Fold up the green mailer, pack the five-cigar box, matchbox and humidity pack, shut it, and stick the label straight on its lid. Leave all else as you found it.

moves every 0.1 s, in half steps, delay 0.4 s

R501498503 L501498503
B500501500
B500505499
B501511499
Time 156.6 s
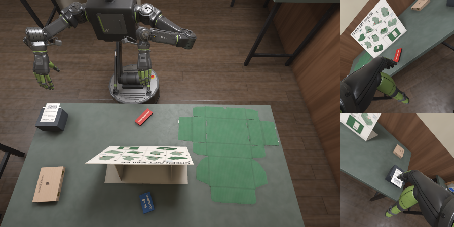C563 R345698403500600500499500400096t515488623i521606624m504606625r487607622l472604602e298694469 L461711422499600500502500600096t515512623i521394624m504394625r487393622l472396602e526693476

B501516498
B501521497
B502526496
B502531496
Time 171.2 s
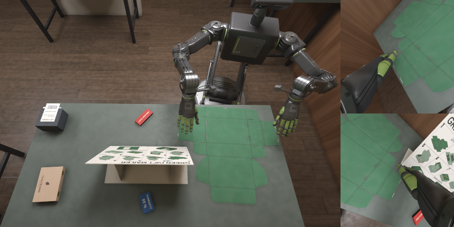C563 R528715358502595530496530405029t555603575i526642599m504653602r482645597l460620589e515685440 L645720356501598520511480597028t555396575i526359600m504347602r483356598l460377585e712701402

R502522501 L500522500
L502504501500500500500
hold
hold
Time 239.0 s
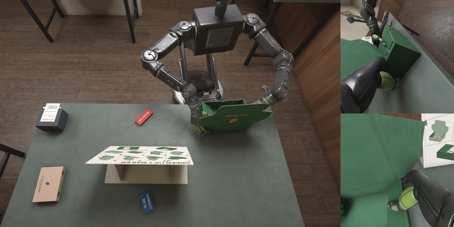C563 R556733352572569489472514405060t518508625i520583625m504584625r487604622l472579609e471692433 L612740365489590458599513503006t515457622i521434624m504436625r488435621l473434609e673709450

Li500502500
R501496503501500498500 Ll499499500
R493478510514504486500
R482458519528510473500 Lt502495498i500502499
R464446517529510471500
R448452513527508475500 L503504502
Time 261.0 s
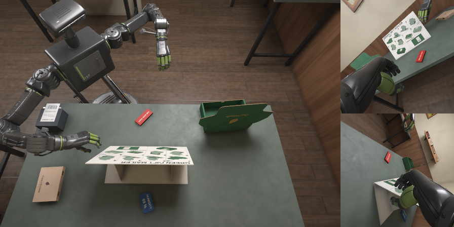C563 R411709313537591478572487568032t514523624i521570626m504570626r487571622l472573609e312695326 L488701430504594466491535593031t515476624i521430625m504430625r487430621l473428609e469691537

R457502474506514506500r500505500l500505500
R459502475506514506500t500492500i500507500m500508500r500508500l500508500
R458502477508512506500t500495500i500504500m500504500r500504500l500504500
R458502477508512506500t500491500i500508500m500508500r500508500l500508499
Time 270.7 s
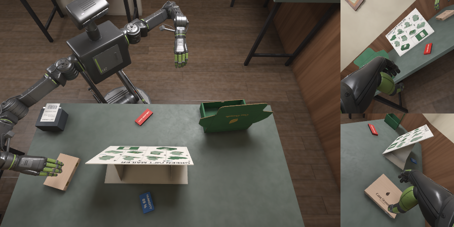C563 R363716293501600500600499497083t512503624i521606621m505596625r488607621l472604602e313694354 L514701436501594465499535594031t515476624i521430625m504430625r487430621l473428609e501691543

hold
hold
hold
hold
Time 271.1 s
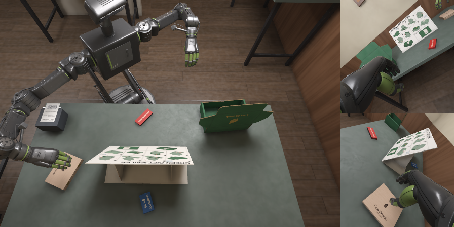C563 R371715296500600499600500499053t515522626i521590628m505590625r487601622l472597606e319694358 L521702438499594465498535594031t515476624i521430625m504430625r487430621l473428609e511691544

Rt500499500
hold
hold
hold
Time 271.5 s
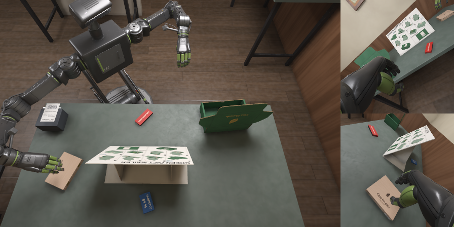C563 R365715295501600499600499497047t516524625i521583627m505589625r487601623l472597606e315694357 L516701437500594465499535594031t515476624i521430625m504430625r487430621l473428609e505691545

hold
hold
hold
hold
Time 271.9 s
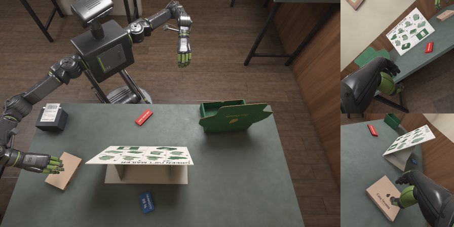C563 R364716294501600500600499497048t516523625i521583627m505589625r487601623l472597606e316694357 L516701436500594465500535594031t515476624i521430625m504430625r487430621l473428609e507691544

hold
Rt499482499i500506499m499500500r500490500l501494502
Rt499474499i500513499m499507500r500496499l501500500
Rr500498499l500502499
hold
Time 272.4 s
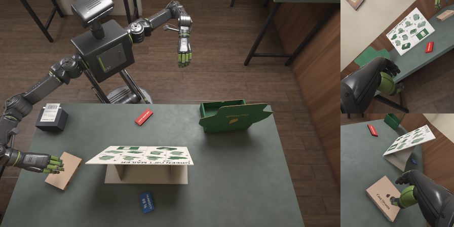C563 R365716295501600500600499497048t516523625i521583627m505589625r487601623l472597606e316694357 L516701436500594465500535594031t515476624i521430625m504430625r487430621l473428609e507691544

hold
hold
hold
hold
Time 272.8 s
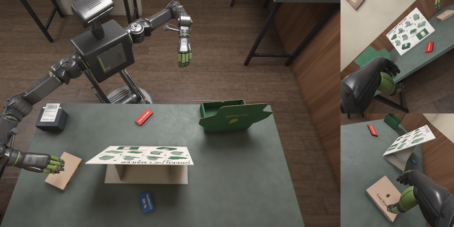C563 R365716295501600500600499497081t514499624i521595626m504595625r487596622l473596606e316694357 L516701436500594465500535594031t515476624i521430625m504430625r487430621l473428609e507691544

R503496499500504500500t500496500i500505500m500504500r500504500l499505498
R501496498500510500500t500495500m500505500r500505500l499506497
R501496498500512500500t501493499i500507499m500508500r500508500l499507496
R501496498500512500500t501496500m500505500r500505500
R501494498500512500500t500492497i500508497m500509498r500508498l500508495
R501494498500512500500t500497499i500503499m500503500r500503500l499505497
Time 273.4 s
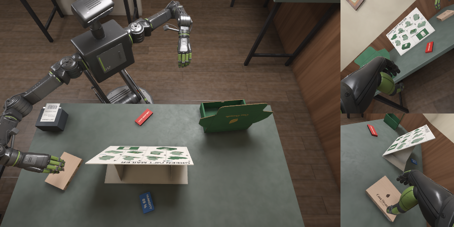C563 R365716295501600500600499496086t514496624i521597626m504597625r487597622l473596606e316694357 L516701436500594465500535594031t515476624i521430625m504430625r487430621l473428609e507691544

R501496498500512500500t500491495i500509495m500509496r500509496l500508495
R501496498500512500500r500507496
R501496498500512500500t500490494i500510493m500510493r500510493l500510493
R501496498499512502500t500495497i500506496m500505496r500505496l499507495
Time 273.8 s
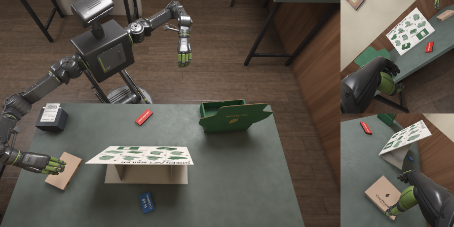C563 R365715294501600500599499487096t515488623i521605624m504605625r487606621l473601604e314694359 L516701436500594465500535594031t515476624i521430625m504430625r487430621l473428609e507691544

R501494498499512502500t498492495i500509494m501509494r500509494l499509492
R501494498500510500500t499494496l499507494
R501496498500510500500t500490492i500509493m500509493r500509493l498510490
R501500498500512500500t501495496i500505496m500505496r500505496l498506494
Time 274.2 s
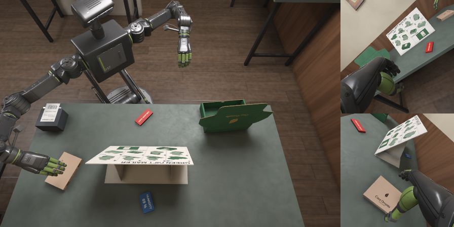C563 R365715294501600500597499477096t515479618i521614619m503615620r487615617l473608600e313694360 L516701436500594465500535594031t515476624i521430625m504430625r487430621l473428609e507691544

R501510498500510500500t501494494i500506494m500506494r501506494l498507492
R501524498500506500500i500504497l499504495
R503540499l499504495
R500548500
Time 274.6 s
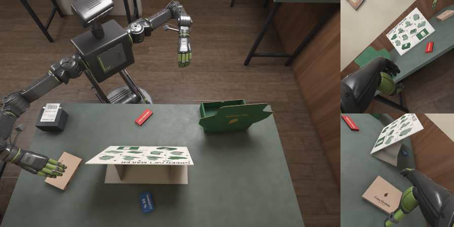C563 R365714293501600500595499469096t514469612i521624612m504624614r487625610l472618591e312694361 L516701436500594465500535594031t515476624i521430625m504430625r487430621l473428609e507691544

R500532500
R500510500
hold
hold
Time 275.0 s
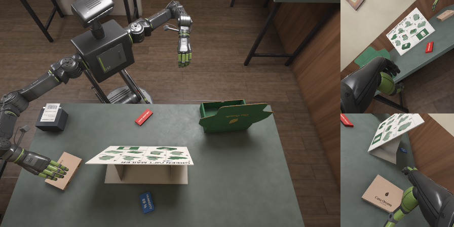C563 R365719293501600500593499464096t515464606i521630607m504630608r488631604l470623586e309694363 L516701436500594465500535594031t515476624i521430625m504430625r487430621l473428609e507691544

hold
R502530501500502500500
R502558501
R500562500
R500552500
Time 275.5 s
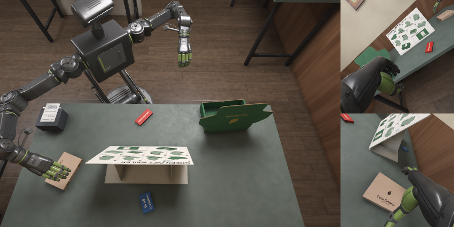C563 R365723293501600500594499465096t515464606i521630607m504630608r488631604l470624585e308694364 L516701436500594465500535594031t515476624i521430625m504430625r487430621l473428609e507691544

R502546501
R502538501
R500522500
hold
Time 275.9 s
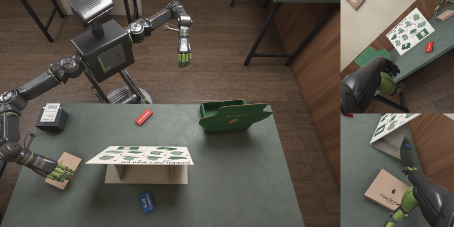C563 R365733293501600500593499464096t515464606i521630607m504630608r488631604l470624585e307694365 L516701436500594465500535594031t515476624i521430625m504430625r487430621l473428609e507691544

hold
Rt500504504i500492506m500494505r500494506l502494506
Rt500512510i500486511m500488510r500488510l502489511
Ri500486510r500488510l501488511
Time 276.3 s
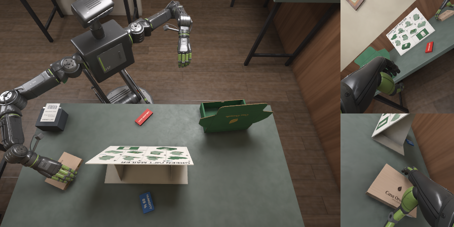C563 R365742293501600500593499464096t515464606i521630607m504630608r488631604l470624585e306694366 L516701436500594465500535594031t515476624i521430625m504430625r487430621l473428609e507691544

Rt500509507i500487509m500488509r500487509l500488509
Rt500506504i500501499m500488508r500488508l500487508
Rt500504502m500488507r499487506l500490506
Rt500504502m500488504r499498501
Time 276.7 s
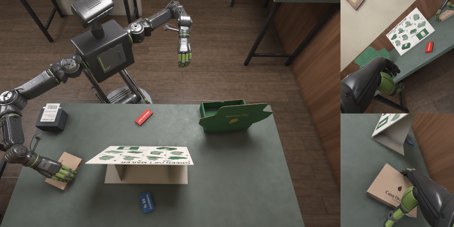C563 R365741293501600500593499464096t515471613i521622615m504622615r488623612l472614595e306694366 L516701436500594465500535594031t515476624i521430625m504430625r487430621l473428609e507691544

Rt500506503m500501499r500502498
Rt500509504m500504498r500504498
Rt500512504
Rt500504501i500496502m500497501l499509495
